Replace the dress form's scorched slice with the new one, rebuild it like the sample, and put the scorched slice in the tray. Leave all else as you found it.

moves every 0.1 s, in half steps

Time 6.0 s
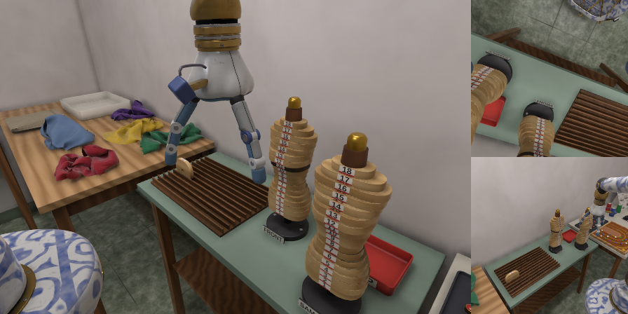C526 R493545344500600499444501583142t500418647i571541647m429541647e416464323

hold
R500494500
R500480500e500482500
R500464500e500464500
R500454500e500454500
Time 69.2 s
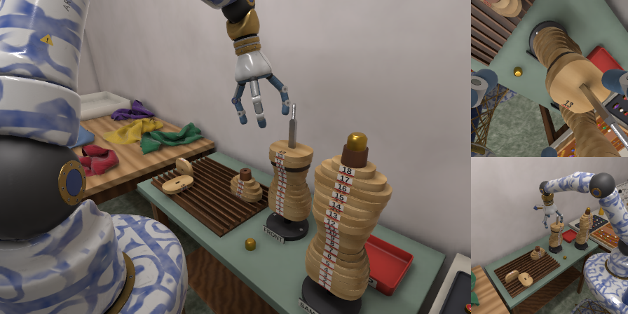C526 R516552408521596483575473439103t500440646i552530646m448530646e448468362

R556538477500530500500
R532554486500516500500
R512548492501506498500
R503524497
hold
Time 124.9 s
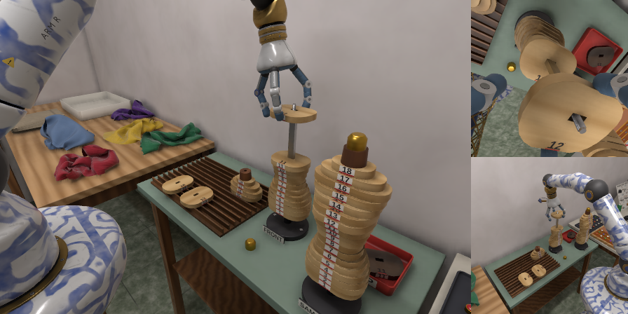C526 R525547402515597480565475428088t500449646i545526647m454526647e452476364

R500534500
R498536499
R498542499m516497498
R501548498499500497500i485498498
R500556500
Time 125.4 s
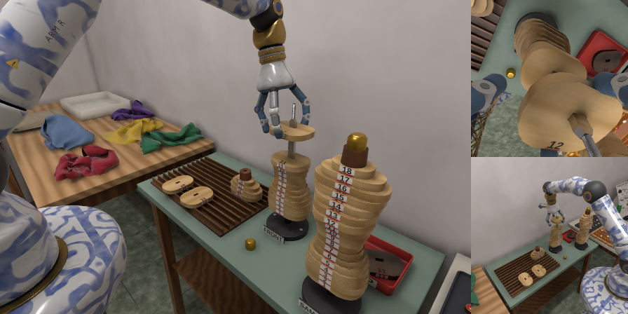C526 R525558402516597480565474429087t500449646i546525646m455525646e453477366

R500560500i484498498
R500560500
R500552500m516498499
R500540500t500497500i486500499m514500499e512512503
R500522500t500491500i492503500m508503500
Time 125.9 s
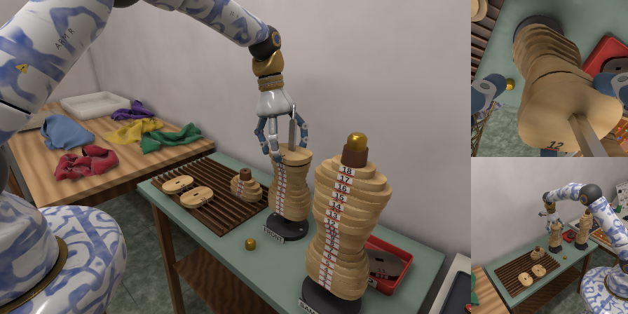C526 R525572402517596479565474429088t500448646i545525646m455525646e455481368

Rt500491500i494505501m506505501
Ri495505501m505505501
Ri496505501m503505501
Rt500499500i497504500m502504500
R502498496i499503500m501503500
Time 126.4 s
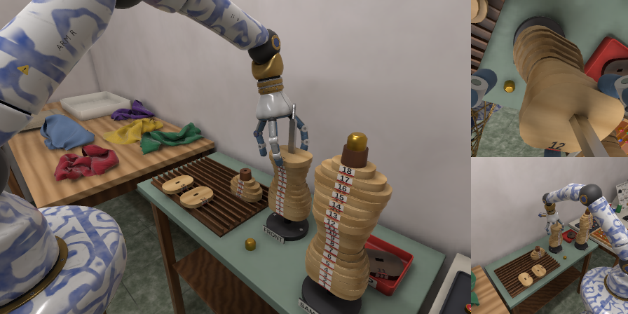C526 R525573403517596480565474429098t500439647i547531647m454531648e456481368

Ri500502500m500502500
Ri500502500m499502499
Ri501501500m498501499
Ri502501499m497501499
Rm496499499
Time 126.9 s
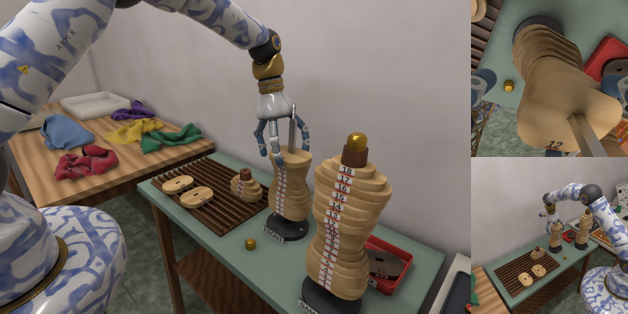C526 R525573402517596480565474429103t500439647i548533647m451533647e456481368

Ri504498500m496498500
Ri504498500
Rm498499500
hold
R497500503
R474494530500492500500
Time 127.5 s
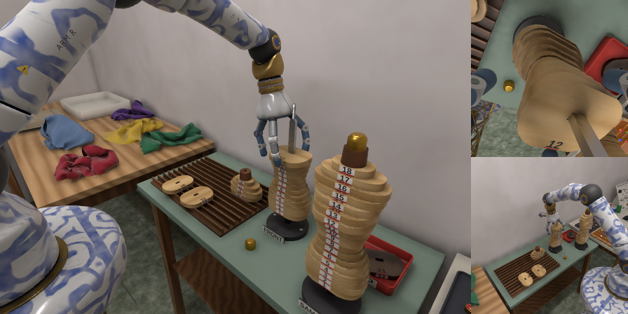C526 R525573402517596480565474429105t500439647i552531647m447531646e455481368

R446488559500482500500t500501500i500499500m501499500
R426492568498474499500
R424500558500468500500
R429514541500466500500
R437522525500464500500
